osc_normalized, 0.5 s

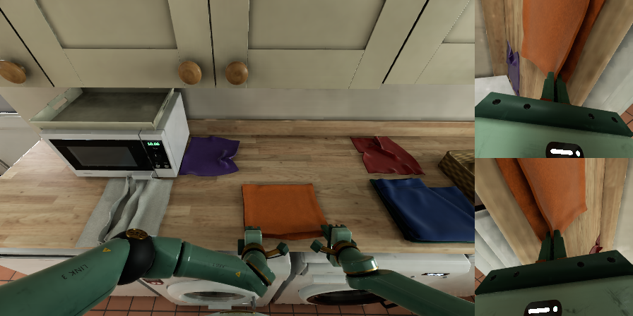R 398 -304 940, 79 -1 -62, 62 0 79, 3. L 392 -46 940, 80 0 -60, -60 0 -80, 3. Base. Head 0 46. Camera 97 0 1606, 70 0 -72, 0 -100 0

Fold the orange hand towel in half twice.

[-0.006, -0.002, -0.044, 0.000, 0.000, 0.000, 1.00, -0.007, 0.000, -0.046, 0.000, 0.000, 0.000, 1.00, 0.000, 0.000, 0.000, 0.000, 0.000]
